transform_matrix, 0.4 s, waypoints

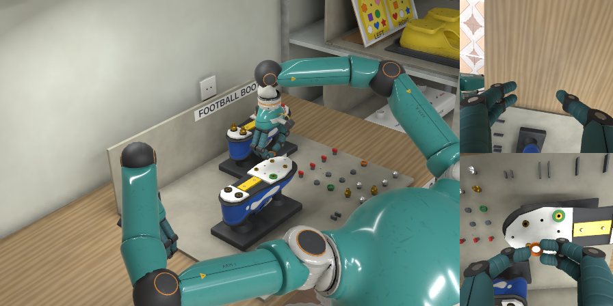R 526 21 187, -1 -1 -100, -23 97 -1, 11, tips 0 -16 130, 12 13 131, -12 12 131. L 349 458 177, 0 -1 -100, 91 41 0, 62, tips 0 40 145, 12 -39 146, -12 -39 147. Base. Camera -741 850 1076, 76 -42 -50, -51 -86 -5
right matrix: -0.972 -0.234 -0.005 0.526 -0.234 0.972 -0.010 0.021 0.007 -0.008 -1.000 0.187; gripper: 0.011; thumb: 0.000 -0.016 0.130; index: 0.012 0.013 0.131; middle: -0.012 0.012 0.131
left matrix: -0.406 0.914 0.004 0.349 0.914 0.406 -0.010 0.458 -0.010 -0.001 -1.000 0.177; gripper: 0.062; thumb: 0.000 0.040 0.145; index: 0.012 -0.039 0.146; middle: -0.012 -0.039 0.147
base: 0.000 0.000 0.000

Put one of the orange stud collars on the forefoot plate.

right matrix: -0.962 -0.275 0.001 0.524 -0.275 0.962 -0.003 0.064 0.000 -0.003 -1.000 0.166; gripper: 0.000; thumb: 0.000 -0.010 0.127; index: 0.012 0.008 0.129; middle: -0.012 0.007 0.128
left matrix: -0.406 0.914 0.004 0.349 0.914 0.406 -0.011 0.458 -0.011 -0.001 -1.000 0.177; gripper: 0.063; thumb: 0.000 0.041 0.145
